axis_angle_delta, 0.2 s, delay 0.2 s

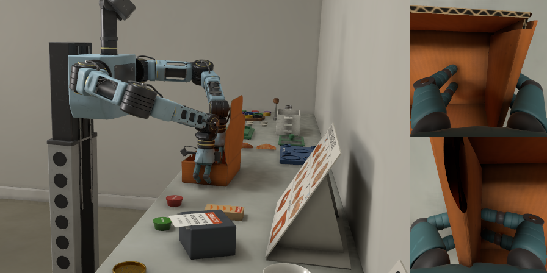R 461 -128 -4, 0 -4 -100, 1 100 -4, 8, tips 19 -14 106, 19 10 104, -19 11 104, -19 -14 105. L 460 87 19, 1 5 -100, 0 100 5, 72, tips 19 44 131, 19 -44 131, -19 -48 131, -19 44 131. Base. Camera 856 -1765 502, -23 95 -19, 97 24 2

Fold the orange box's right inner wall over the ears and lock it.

right position: -0.2 0.0 -1.9; rotation: -0.90 0.44 0.04 0.6; gripper: 1.2; thumb: 0.0 0.0 0.1; index: 0.0 0.4 0.2; middle: 0.0 0.5 0.3; ring: 0.0 0.0 0.1
left position: -0.1 0.2 -0.9; rotation: 0.96 0.14 -0.24 1.9; gripper: 5.7; thumb: 0.0 0.1 0.0; index: 0.0 0.6 0.1; middle: 0.0 -0.2 0.0; ring: 0.0 0.0 0.0
base: 0.0 0.0 0.0
